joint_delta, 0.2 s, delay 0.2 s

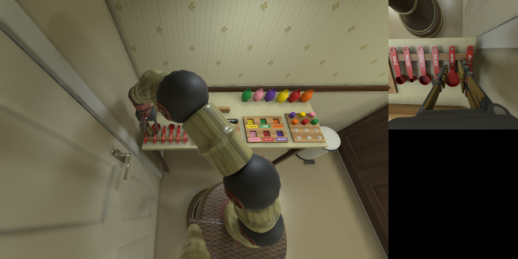R joints -48 30 28 78 5 49 37, 429 474 55, -11 -3 -99, -14 99 -1, 28. Torso joints 255. Camera 41 205 866, 46 4 -89, 10 -100 0

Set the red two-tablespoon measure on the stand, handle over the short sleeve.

R501510488512501489497500
